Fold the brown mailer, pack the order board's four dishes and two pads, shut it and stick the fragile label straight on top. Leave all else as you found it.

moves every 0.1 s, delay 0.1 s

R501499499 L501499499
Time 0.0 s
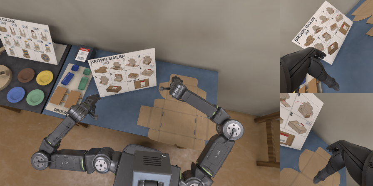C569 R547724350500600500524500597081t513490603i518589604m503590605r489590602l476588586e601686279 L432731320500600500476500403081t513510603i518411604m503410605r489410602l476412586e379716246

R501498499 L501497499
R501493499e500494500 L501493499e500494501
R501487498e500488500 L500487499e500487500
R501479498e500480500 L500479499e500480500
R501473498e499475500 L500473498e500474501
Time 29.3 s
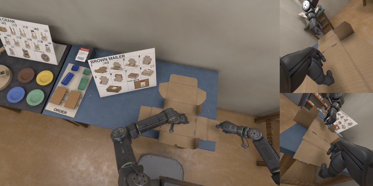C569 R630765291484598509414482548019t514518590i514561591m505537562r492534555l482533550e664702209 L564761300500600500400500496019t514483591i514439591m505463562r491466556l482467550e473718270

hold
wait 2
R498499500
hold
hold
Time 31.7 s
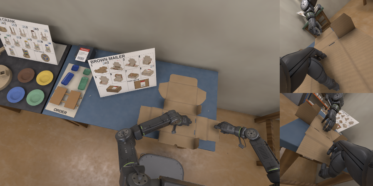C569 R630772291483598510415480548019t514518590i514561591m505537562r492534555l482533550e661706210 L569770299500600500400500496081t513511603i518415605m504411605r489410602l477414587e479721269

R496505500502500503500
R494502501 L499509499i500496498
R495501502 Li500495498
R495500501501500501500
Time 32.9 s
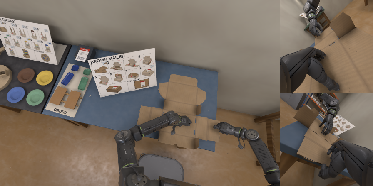C569 R628771291475596514416471546020t513517591i514561591m505537562r492534555l482533550e659708209 L570770299503600501400503496081t513511603i518411604m503412605r489410602l477413586e478721268

R495473501504500508500 Lt500497501m500496501
R492469501504500508500 Lt500497501
R487465502503500506500e508489494 Lt500496501m500495500
R482462504502500504500e510486497
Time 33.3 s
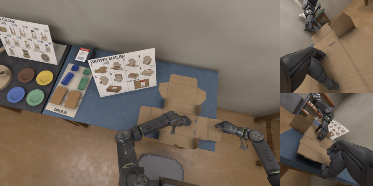C569 R626762292467593518419462544019t513517590i514561591m505537562r492534555l482533550e661707207 L569770299503600501400503495081t513509603i518411604m503412606r489410602l477413586e478721268

R476460505t502502500
R470460506 Lt500498500
R465462507 Lm500495500
R461466508 Lt500498500
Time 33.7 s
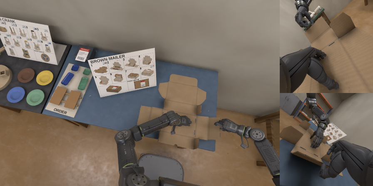C569 R618749293465592519419460544019t514518590i514561591m505537562r492534555l482533550e664702206 L569770299503600501400503495081t513509603i518411604m503411605r489410602l477413586e478721268

R456471510499500499500
R453478511498500496500
R450484511496500493500 Lt501498501
R451490511495500491500
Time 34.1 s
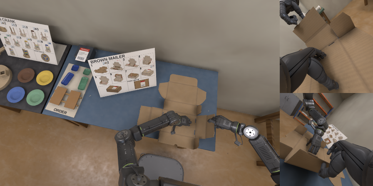C569 R604740296468593518418463544018t515518590i514561591m505537562r492534555l482533550e664701211 L569770299503600501400503495081t513508603i518411604m503410605r489410602l477413586e478721268

R451496511494500490500t500501500
R470498507
R501499500500500500500t499500501
R531501493504500506500 Lm500495501
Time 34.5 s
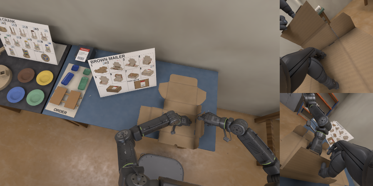C569 R591739299477597512415474546018t515518590i514561591m505537562r492534555l482533550e660703222 L569770299502600501400502496081t513508603i518411604m504411605r489410602l477413586e478721268

R550505489506500509500 Lm500495501
R557512487506500510500
R557519488505500508500e508495469
R554517489503500506500t500500499e506495476
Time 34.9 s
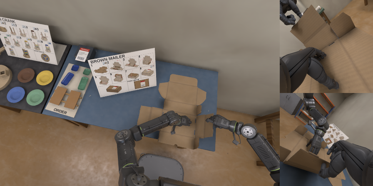C569 R605741296468593517418463544019t514518591i514561591m505537562r492534555l482533550e664701213 L569770299503600501400503495081t513508603i518411604m504411605r489410602l477413586e478721268

R549508490502500505500e506492482
R527495492501500501500t499494499i499506500e506490488 L499504499
R493485494498500496500t499489502i499511503e506488499 L499496499
R462481497496499492500t499485508i499516509e504490511 L499488499m500494500
